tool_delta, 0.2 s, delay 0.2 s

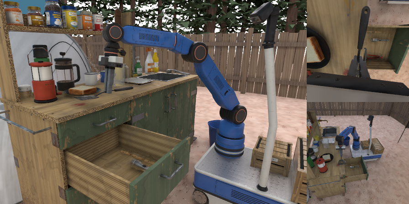R -220 221 979, -11 99 -13, 75 -1 -66, 8. Camera 600, 0 27 96, 100 -1 0

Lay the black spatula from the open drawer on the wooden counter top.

R501483502501500497492
